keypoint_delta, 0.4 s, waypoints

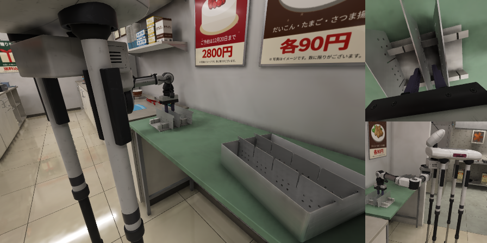R -93 307 1025, 0 100 -1, -84 0 -54, 30. Base. Camera 376, -1 33 94, 100 4 0

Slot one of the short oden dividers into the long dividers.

R500500500474499484525499516 B500500500
